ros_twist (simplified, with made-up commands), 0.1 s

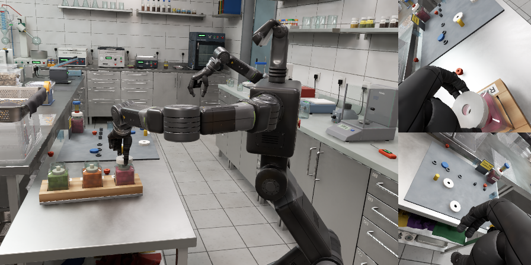R 398 -338 302, 0 0 -100, 97 25 0, 30, tips 15 25 125, 24 69 126, 6 69 125, -10 40 66, -21 39 60. L 500 244 135, 1 1 -100, -61 80 0, 50, tips 16 -13 125, 23 -79 125, 5 -78 125, -10 -43 56, -22 -41 51. Base. Camera -101 1357 585, 27 -93 -26, -96 -29 5

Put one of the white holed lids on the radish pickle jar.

right_twist: {linear: {x: 0.000, y: 0.000, z: 0.000}, angular: {x: 0.00, y: 0.00, z: 0.00}}
right_gripper: {position: 0.030}
right_thumb: {thumb_x: 0.000, thumb_y: 0.000, thumb_z: 0.000}
right_index: {index_x: 0.000, index_y: 0.000, index_z: 0.000}
right_middle: {middle_x: 0.000, middle_y: 0.000, middle_z: 0.000}
right_ring: {ring_x: 0.000, ring_y: 0.000, ring_z: 0.000}
right_little: {little_x: 0.000, little_y: 0.000, little_z: 0.000}
left_twist: {linear: {x: 0.000, y: 0.000, z: 0.000}, angular: {x: -0.01, y: 0.01, z: -1.62}}
left_gripper: {position: 0.035}
left_thumb: {thumb_x: -0.011, thumb_y: 0.002, thumb_z: 0.002}
left_index: {index_x: 0.000, index_y: 0.000, index_z: 0.000}
left_middle: {middle_x: 0.000, middle_y: 0.000, middle_z: 0.000}
left_ring: {ring_x: 0.000, ring_y: 0.000, ring_z: 0.000}
left_little: {little_x: 0.000, little_y: 0.000, little_z: 0.000}
cmd_vel: {linear: {x: 0.000, y: 0.000}, angular: {z: 0.00}}
